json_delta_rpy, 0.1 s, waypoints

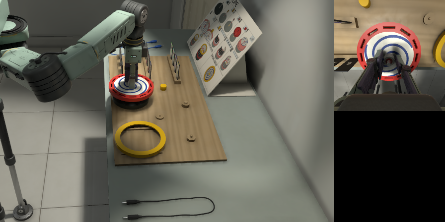R 616 -37 88, 0 0 -100, -1 -100 0, 29. Base. Camera 510 -1135 826, 17 77 -61, 99 -15 9

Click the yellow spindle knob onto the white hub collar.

{"arm": {"position": {"x": 0.1, "y": 0.0, "z": 6.9}, "rotation": {"roll": -0.5, "pitch": -0.2, "yaw": 0.1}, "grip": 0.37}}
